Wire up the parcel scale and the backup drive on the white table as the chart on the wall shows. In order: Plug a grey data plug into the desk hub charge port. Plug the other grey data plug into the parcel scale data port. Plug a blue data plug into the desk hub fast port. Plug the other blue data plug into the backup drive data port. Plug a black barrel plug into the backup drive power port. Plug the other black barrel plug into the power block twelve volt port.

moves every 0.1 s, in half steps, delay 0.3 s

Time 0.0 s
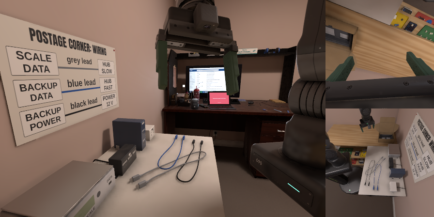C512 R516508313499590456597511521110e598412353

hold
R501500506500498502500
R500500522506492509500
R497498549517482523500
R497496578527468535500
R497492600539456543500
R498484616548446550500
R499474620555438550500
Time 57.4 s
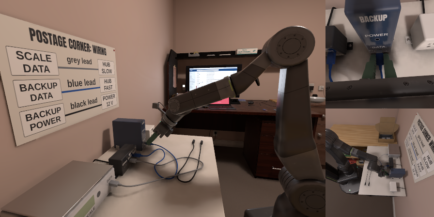C512 R483577419436575515522500598015e588485367

R520500490
hold
R502500498500500498500
hold
hold
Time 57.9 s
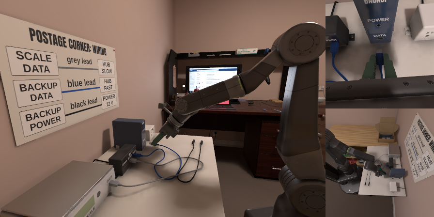C512 R489577416435575515522500598015e593484365

R487498507498500498500
R474498513
R472498514498500498500
R479498506
R486498503
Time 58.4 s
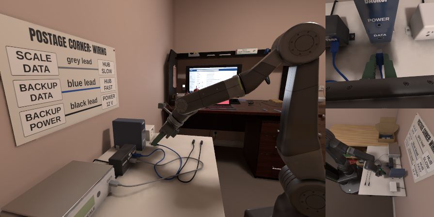C512 R488577417436576514522500598015e592484366

R490498502
R492498502
R492500502
R490498502
R490498502
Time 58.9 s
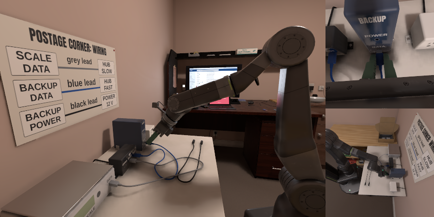C512 R483577419437576513522501598015e587485368

hold
hold
hold
R492498502503500504500
R490498502
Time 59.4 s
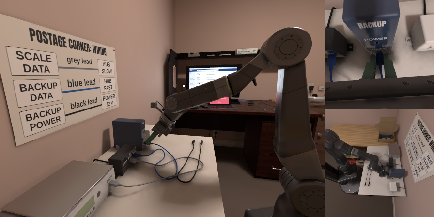C512 R482577419438577513522501598015e586485368

R486498503
R480498504
R476498505
R482498503
hold
hold
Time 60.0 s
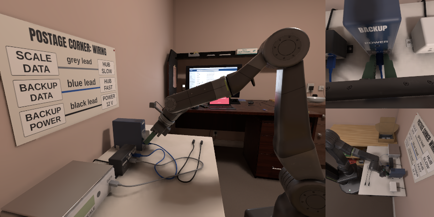C512 R480577419438577513522501598015e585486369

hold
R490498502
R500498500
R502498500
R504498497
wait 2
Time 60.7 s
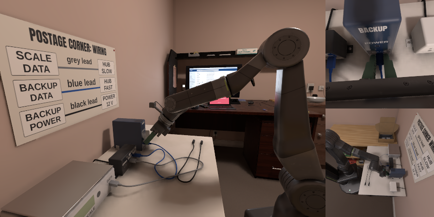C512 R480577419438577513522501598015e585486368

hold
R502498500500498500511
hold
hold
hold
hold
